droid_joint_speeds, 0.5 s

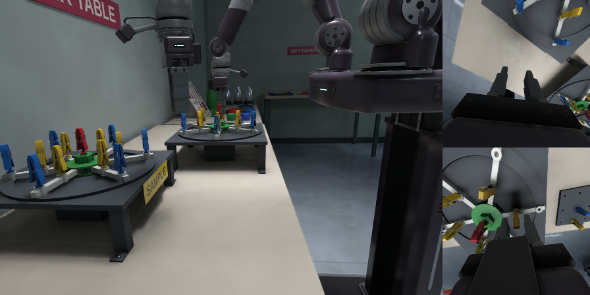R joints 9 21 34 94 0 30 -9, 432 -246 160, 0 0 -100, -1 -100 0, 34. L joints 6 5 62 58 0 56 -164, 473 233 234, -1 0 -100, 37 -93 0, 36. Torso joints 729. Base. Camera 347 750 291, 9 -96 -27, -100 -8 -3

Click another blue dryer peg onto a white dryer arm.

[0.08, -0.17, -0.09, 0.07, 0.00, 0.19, -0.08, 0.64, 0.00, 0.00, 0.00, 0.00, 0.00, 0.00, 0.00, 0.61, 0.000, 0.000, 0.000, 0.000]
